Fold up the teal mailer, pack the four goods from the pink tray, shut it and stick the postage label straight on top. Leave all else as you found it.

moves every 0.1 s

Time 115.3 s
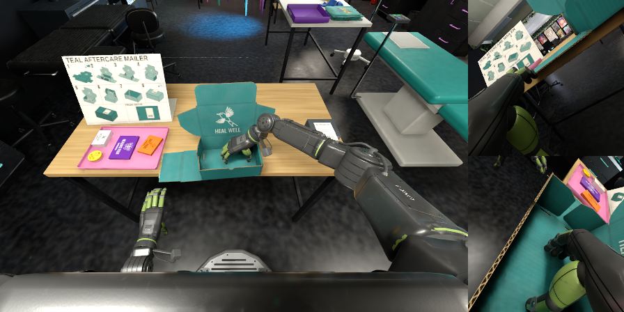C554 R506652355499600501400499495081t515499624i521595626m504593625r488595622l472596607e577586304 L435670308497581558505558419096t515536606i521370607m504370609r487369604l470377585e441614194 E500554

L501510502500498500500
hold
Rm499504502
Rm499505502 L500499500
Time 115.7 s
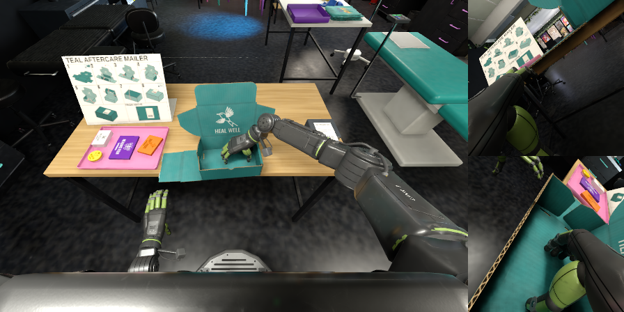C554 R506652355499600501400499495080t515499624i521595626m504593625r488595622l472596607e577586304 L436675308495581559507559420096t515536606i521370607m504370609r487369604l470377585e443615195 E500554

hold
L501500501
Rm498506501
hold
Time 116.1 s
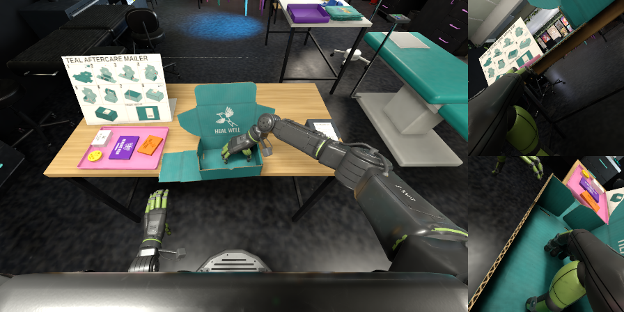C554 R506652355498600501400498495080t515499624i521595626m504593626r488595622l472596607e577586304 L436675308495581559507559419096t515536606i521370607m504370609r487369604l470377585e443615196 E500554

hold
Rm498506501 L499499512
Rm498507501 L498499522
L498497527
